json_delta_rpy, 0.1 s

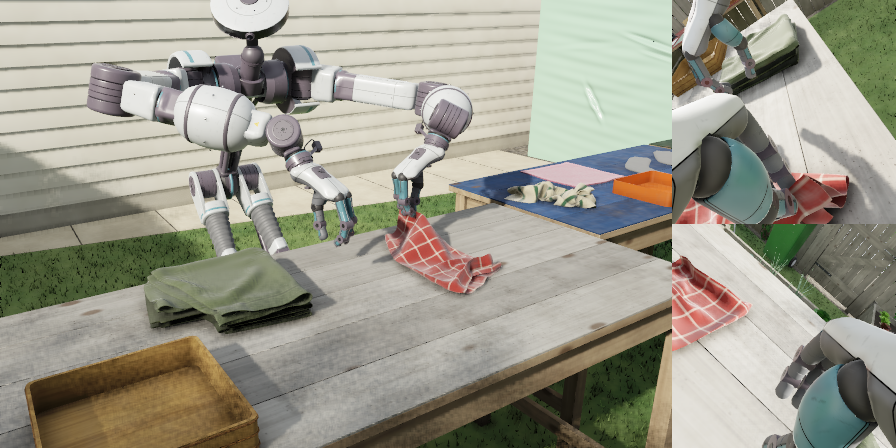R 896 -151 907, 7 0 -100, 96 26 7, 41, tips 22 27 153, 30 88 154, 6 88 155. L 825 122 901, -1 0 -100, -15 99 0, 0, tips 20 -47 154, 27 -67 155, 4 -63 155. Base. Camera 2004 -803 1383, -81 48 -33, 52 86 -2

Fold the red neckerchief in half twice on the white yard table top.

{"left": {"position": {"x": 2.0, "y": 1.5, "z": 3.5}}}
